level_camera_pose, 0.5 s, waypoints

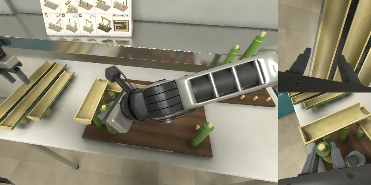R -97 345 202, -66 69 28, 39 0 92, 25. L -513 424 402, 0 100 0, 99 0 -14, 58. Base. Head 8 52. Camera 516, 0 78 62, 100 0 0
R476586300434569528539500592025 L372606350500600500599500486058 B500500500 E500500

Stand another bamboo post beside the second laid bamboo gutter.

R477587301434569528539500592022 L373616350
